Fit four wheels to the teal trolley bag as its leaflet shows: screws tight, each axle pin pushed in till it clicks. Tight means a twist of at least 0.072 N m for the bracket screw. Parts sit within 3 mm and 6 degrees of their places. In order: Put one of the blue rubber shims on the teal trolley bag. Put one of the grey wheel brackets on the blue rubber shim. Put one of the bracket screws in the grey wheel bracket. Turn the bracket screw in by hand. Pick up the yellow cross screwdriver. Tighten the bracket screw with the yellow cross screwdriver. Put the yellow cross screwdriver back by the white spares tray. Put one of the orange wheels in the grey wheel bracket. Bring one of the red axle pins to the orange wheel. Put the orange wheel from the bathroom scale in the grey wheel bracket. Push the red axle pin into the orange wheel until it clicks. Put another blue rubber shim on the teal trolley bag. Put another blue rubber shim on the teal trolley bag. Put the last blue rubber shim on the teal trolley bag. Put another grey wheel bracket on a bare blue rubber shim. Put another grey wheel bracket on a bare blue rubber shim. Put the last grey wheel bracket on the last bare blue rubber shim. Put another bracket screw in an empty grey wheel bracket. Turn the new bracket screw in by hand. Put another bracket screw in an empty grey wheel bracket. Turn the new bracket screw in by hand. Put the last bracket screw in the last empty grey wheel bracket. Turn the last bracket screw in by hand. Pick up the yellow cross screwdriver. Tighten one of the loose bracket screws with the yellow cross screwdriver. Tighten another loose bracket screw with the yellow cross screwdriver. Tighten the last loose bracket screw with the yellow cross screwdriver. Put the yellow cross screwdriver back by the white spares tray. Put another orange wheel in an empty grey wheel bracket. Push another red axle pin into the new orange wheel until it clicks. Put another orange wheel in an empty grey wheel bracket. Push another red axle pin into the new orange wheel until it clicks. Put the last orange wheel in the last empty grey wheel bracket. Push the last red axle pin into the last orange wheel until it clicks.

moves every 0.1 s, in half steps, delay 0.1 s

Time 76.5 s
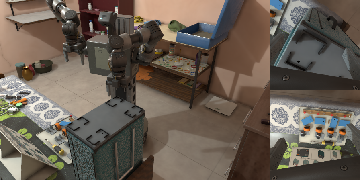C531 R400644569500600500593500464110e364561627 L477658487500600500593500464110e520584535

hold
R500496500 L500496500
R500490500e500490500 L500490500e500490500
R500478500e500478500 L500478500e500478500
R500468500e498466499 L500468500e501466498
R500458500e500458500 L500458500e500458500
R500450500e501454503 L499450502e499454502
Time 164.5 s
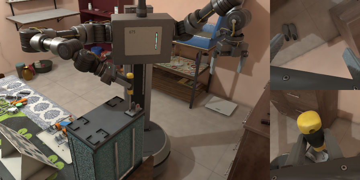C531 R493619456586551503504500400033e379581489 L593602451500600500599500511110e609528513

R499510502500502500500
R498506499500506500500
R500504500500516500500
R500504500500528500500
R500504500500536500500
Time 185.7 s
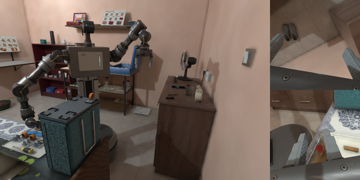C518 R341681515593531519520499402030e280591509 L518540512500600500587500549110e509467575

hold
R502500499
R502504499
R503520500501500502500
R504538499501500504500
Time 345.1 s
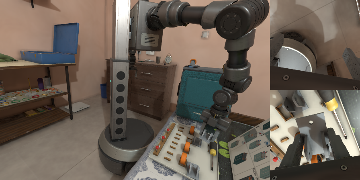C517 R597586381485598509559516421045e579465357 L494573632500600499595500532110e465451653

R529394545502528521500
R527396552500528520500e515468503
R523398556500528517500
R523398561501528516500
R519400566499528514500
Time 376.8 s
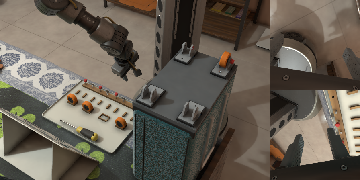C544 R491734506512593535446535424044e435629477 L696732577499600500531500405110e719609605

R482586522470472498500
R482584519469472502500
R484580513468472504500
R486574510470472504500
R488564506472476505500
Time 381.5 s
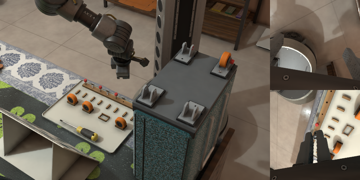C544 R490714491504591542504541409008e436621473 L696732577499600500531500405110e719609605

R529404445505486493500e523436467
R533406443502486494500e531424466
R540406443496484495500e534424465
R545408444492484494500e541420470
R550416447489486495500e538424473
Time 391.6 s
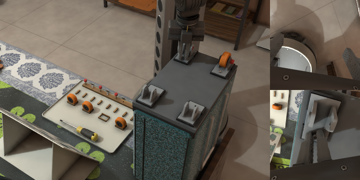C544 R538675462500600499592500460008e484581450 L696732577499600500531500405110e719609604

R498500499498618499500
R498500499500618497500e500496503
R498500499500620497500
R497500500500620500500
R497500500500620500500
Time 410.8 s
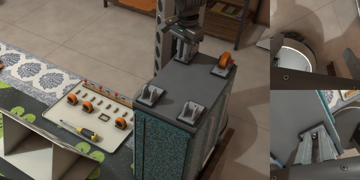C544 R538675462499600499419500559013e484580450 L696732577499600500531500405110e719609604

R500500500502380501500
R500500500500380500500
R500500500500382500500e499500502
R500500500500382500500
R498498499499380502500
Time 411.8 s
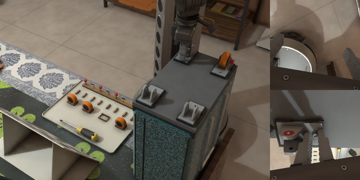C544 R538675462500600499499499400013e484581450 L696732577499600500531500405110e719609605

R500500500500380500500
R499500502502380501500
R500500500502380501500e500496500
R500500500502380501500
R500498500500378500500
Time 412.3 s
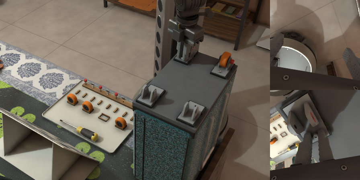C544 R538675462500600499586500448013e484580450 L696732577499600500531500405110e719609604

R500500500499378502500
R498500499499388502500e500498500
R500500500500428500500
R500500500500470500500
hold
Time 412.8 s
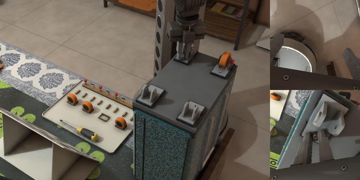C544 R538675462500600499598500520013e484581450 L696732577499600500531500405110e719609605

hold
hold
R500500500500500500487
hold
hold
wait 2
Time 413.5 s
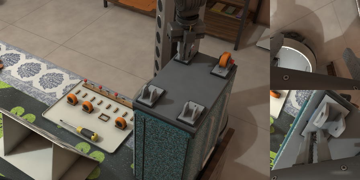C544 R538675462500600499598500521008e484581450 L696732577499600500531500405110e719609605

hold
R500500500500524500500
R500500500500566500500
R500500500501600498500e499498502
R500500500501614498500
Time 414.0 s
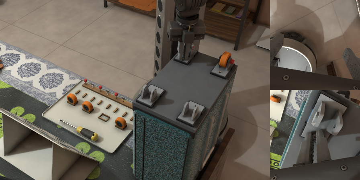C544 R538675462500600499598500482008e484581450 L696732577499600500531500405110e719609605

R499500502498614499500
R497500500498614499500
R497500500500614500500e500496500
R497500500501614498500
R497500500500614500500
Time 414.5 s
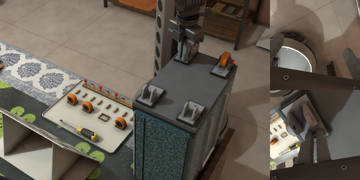C544 R538675462500600499538499408008e484580450 L697732577499600500531500405110e719609605

R497500500500614500500e502496501
R497500500500614500500
R496500502500614500500
R496500502500614500500
R498500503500616500500e503496500
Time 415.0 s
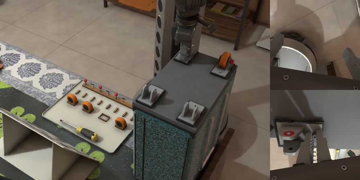C544 R538675462500600499452499412008e484581450 L696732577499600500531500405110e719609605

R498500503500614500500
R498500503500614500500
R498500503500614500500
R498500503500614500500e502496501
R498498503500614500500
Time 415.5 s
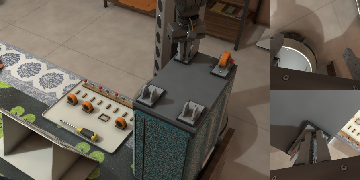C544 R538675462500600499400500503008e484580450 L696732577499600500531500405110e719609604

R499498504501614498500
R499498504501616498500
R499498504501614498500e502496501
R499498504500614500500
R500498503500614500500
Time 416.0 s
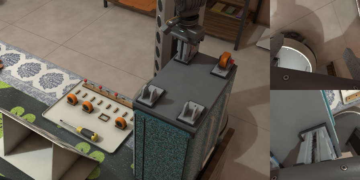C544 R538675462500600499440501580008e484580450 L696732577499600500531500405110e719609604

R500498503501614498500
R500498503501614498500e499498502
R499498502501592498500
R499500502500548500500
hold
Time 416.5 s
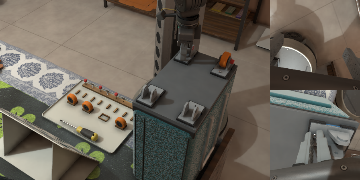C544 R538675462500600499526501597008e484580450 L696732577499600500531500405110e719609604

hold
hold
R499500502500500500510
hold
hold
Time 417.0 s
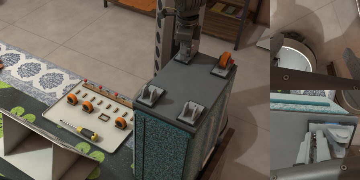C544 R538675462500600499527501596018e484580450 L696732577499600500531500405110e719609604

hold
R500480500
R500444500
R484430491503494500500
R456448472508484499500
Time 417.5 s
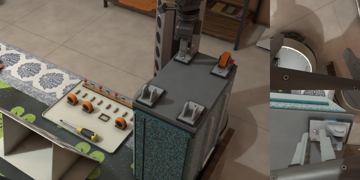C544 R536665461500600500524500597018e481574453 L697732577499600500531500405110e719609604

R425478457514474498500e405500531
R403504454515468496500e395516534
R394524467513466495500
R392540483513466495500
R398554502512466494500
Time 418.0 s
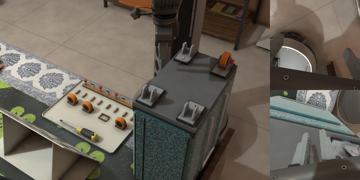C544 R514667453502599512500488599018e457580461 L696732577499600500531500405110e719609605

R404566518509466494500
R413574529506466495500
R421580539506466495500e443550533
R429584548505466493500e446550535
R437586554503466492500e450552536
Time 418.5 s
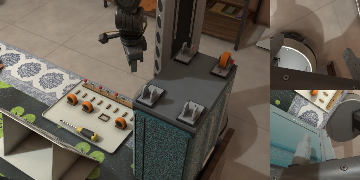C544 R491688462503598520467482593018e440593470 L696732577499600500531500405110e719609605

R444586558503466492500e456556535
R449586562500466493500e455564539
R454588565497466493500e456570542
R457588568497468493500e463566545
R460588570497468493500e468564546
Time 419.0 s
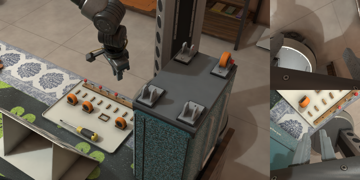C544 R479711478503598521440485579018e429610480 L696732577499600500531500405110e718609605

R463586569495468494500
R466586572493466495500
R469588571492466494500
R474586572492468494500
R474588575489468495500e485548538
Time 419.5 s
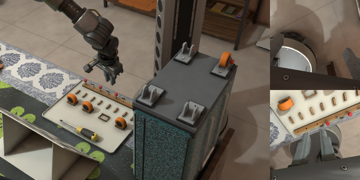C544 R472731495502598517421491561018e424621488 L696732577499600500531500405110e719609605

R477588574488466496500e486550537
R477586574487466498500
R481586572485466497500
R482586573484466498500e500562534
R485576566486470500500
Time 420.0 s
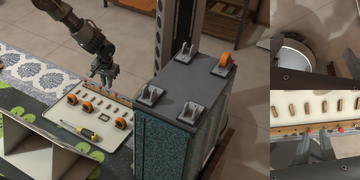C544 R466755515500600505406498533018e424636496 L696732577499600500531500405110e719609605

R490562552487476501500
R497542532490484500500
R500520514
R500504503
hold
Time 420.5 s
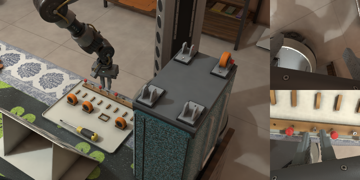C544 R465763521499600500403499524018e425645499 L696732577499600500531500405110e719609605

hold
R502516504
R504532508
R503540507
R500536503
R500528500
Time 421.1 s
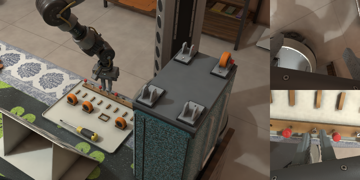C544 R466770522499600500403499525018e428650499 L696732577499600500531500405110e719609605

R500518500
R500510500
hold
hold
hold
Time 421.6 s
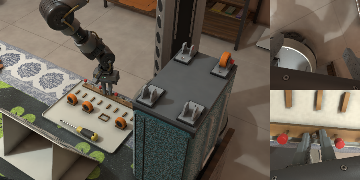C544 R466772522500600500403500525018e430652499 L696732577499600500531500405110e719609605

R500500500500500500482
hold
hold
hold
R500486500
R500464500
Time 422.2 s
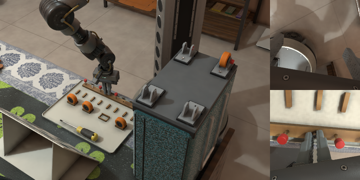C544 R466771522500600500403500525008e429652499 L696732577499600500531500405110e719609605

R502446494502494497500
R508440486510486493500
R515436476515478489500
R521430471519470487500
R523426467519468484500
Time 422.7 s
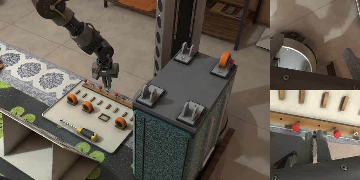C544 R469754517507599511400506508008e423638498 L696732577499600500531500405110e719609605

R524422463519466484500
R524420463517466483500
R526420460515464482500
R527420458515464482500
R530418455514464480500
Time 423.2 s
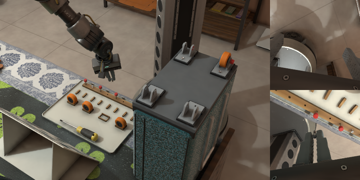C544 R474736508516596525404520482008e420625497 L696732577499600500531500405110e719609604

R529418452512464479500
R530418450509464480500
R533418447507464480500
R534418445505464479500
R538418443503464478500
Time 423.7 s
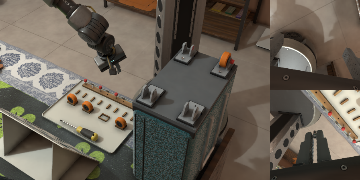C544 R483713494523590538421540454008e421619493 L696732577499600500531500405110e719609605

R539418442501464478500e519474462
R538418439498464479500
R541420436495464479500
R543422432495464479500
R543424432494462481500
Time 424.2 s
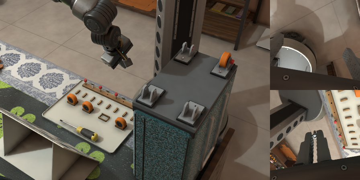C544 R491695480526587542444549433008e426613484 L696732577499600500531500405110e719609605

R544424431491462481500e544454448
R548426429488462482500e548434443
R546430427487464484500e553422446
R548432426486464485500e557424450
R548438426484464488500e562428453
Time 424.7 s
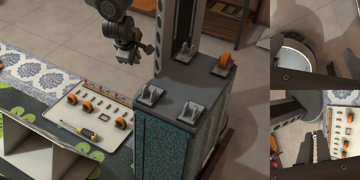C544 R503676462525587542476547415008e439597470 L696732577499600500531500405110e719609604

R549442424481464489500e566434459
R549446424480464491500e567442461
R549450424481466492500e570452464
R553456422480466493500e579448465
R553462422479464495500e584442471
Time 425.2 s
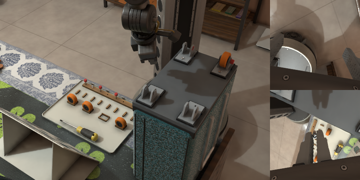C544 R515663443520592534508534406008e456583460 L696732577499600500531500405110e719609604

R555466419477464498500e590446473
R554472420476464500500e588458476
R554482420474466502500e589470477
R554492420476466503500e591478479
R553502422477466505500
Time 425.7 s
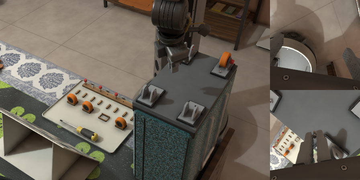C544 R530657421510598519540513409008e480573454 L696732577499600500531500405110e719609605

R552514427475466507500
R547526433475468507500
R540538443477470508500
R527544458481476509500
R515544476485480507500
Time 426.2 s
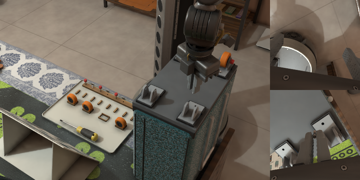C544 R540665407500600503561502421008e499574450 L696732577499600500531500405110e719609604

R505532489489488505500
R502516497
hold
R500502500500500500500
hold
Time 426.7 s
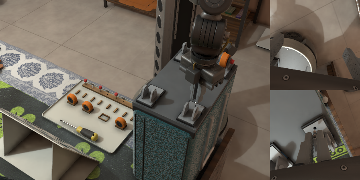C544 R541668406499600499565500424008e501576449 L696732577499600500531500405110e719609604

hold
R502508501
R503514502
R503518502
R502516501
